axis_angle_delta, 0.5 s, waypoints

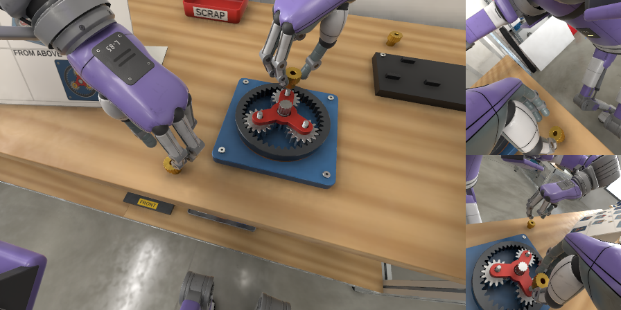R 474 1 86, -1 -1 -100, -47 88 0, 19, tips 15 29 124, 24 64 126, 6 64 125, -10 43 56. L 310 145 63, 0 0 -100, 25 97 0, 36, tips 15 -22 124, 24 -72 125, 6 -72 125, -10 -40 66. Base. Head 15 60. Camera 189 18 303, 49 13 -86, 26 -96 0

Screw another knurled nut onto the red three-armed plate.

right position: 0.0 0.0 -0.4; rotation: 0.44 -0.61 0.65 0.3; gripper: 0.4; thumb: 0.1 1.2 -0.3; index: -0.1 -0.5 -0.2; middle: 0.0 -0.7 -0.3; ring: 0.0 0.0 0.0
left position: 0.0 0.0 -0.5; gripper: 3.6; thumb: 0.0 0.1 0.0; middle: 0.0 0.0 0.0; ring: 0.0 0.0 0.0
base: 0.0 0.0 0.0
